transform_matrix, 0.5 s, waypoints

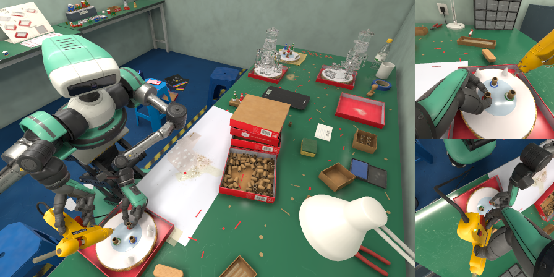R 460 -363 228, 43 -60 -68, -13 70 -70, 56, tips 16 12 124, 24 90 125, 6 76 125, -10 43 56, -22 41 50. L 488 -247 49, 9 -63 -77, -99 -14 0, 3, tips 15 -34 124, 16 -60 125, 7 -45 62, -10 -43 56, -22 -42 51. Base. Camera 923 -392 809, -38 61 -70, 86 52 -2
right matrix: -0.891 -0.130 0.434 0.460 -0.392 0.702 -0.595 -0.363 -0.227 -0.701 -0.676 0.228; gripper: 0.056; thumb: 0.016 0.012 0.124; index: 0.024 0.090 0.125; middle: 0.006 0.076 0.125; ring: -0.010 0.043 0.056; little: -0.022 0.041 0.050
left matrix: 0.112 -0.989 0.092 0.488 -0.763 -0.145 -0.630 -0.247 0.637 0.000 -0.771 0.049; gripper: 0.003; thumb: 0.015 -0.034 0.124; index: 0.016 -0.060 0.125; middle: 0.007 -0.045 0.062; ring: -0.010 -0.043 0.056; little: -0.022 -0.042 0.051
base: 0.000 0.000 0.000

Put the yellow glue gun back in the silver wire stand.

right matrix: -0.891 -0.130 0.435 0.460 -0.393 0.700 -0.596 -0.363 -0.227 -0.702 -0.675 0.229; gripper: 0.041; thumb: 0.017 0.027 0.122; index: 0.022 0.073 0.125
left matrix: 0.112 -0.990 0.091 0.487 -0.763 -0.144 -0.630 -0.247 0.637 0.000 -0.771 0.047; gripper: 0.005; thumb: 0.015 -0.032 0.124; index: 0.016 -0.062 0.125; ring: -0.011 -0.043 0.056
